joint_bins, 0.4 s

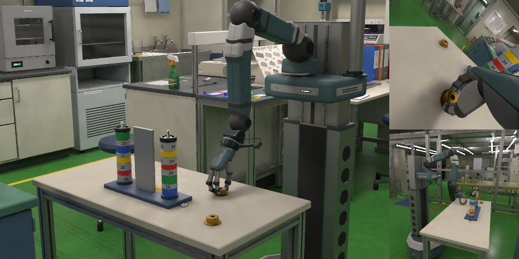R joints -2 63 120 -39 0, 513 28 19, 0 0 -100, 100 3 0, 29, tips 15 23 124, 21 66 125, 4 68 125. Torso joints 737. Base. Camera 1730 1159 593, -68 -70 -22, -72 70 -1

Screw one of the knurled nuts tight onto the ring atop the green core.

132 111 136 137 128 34 128 127 128 127 128 128 128 128 128 128 128 128 128
